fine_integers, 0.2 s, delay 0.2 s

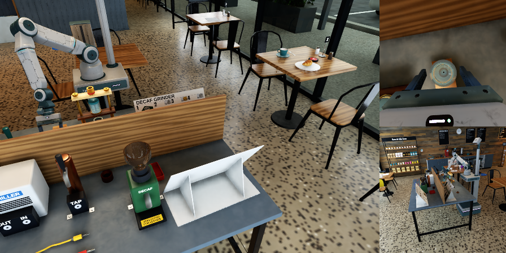R 533 -269 131, 47 -5 -88, -10 -100 0, 84. Base. Camera 1790 10 949, -75 31 -58, 38 92 -1
53347,-26909,13139,30184,-1476,7541,8413,0,0,0

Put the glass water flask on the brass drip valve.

53289,-26903,12764,30160,-1502,7617,4413,5,0,3
